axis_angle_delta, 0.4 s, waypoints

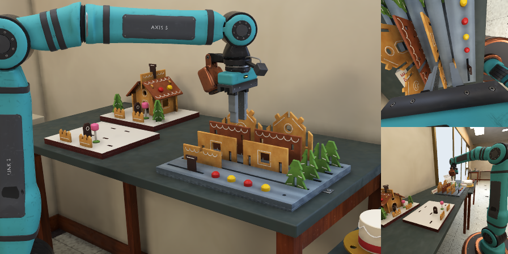R 581 -259 152, 0 1 -100, -97 -23 0, 26. Camera -232 -1210 474, 55 79 -27, 81 -58 -4

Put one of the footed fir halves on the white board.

position: 6.3 -15.9 -2.1; rotation: -0.67 0.50 -0.56 0.9
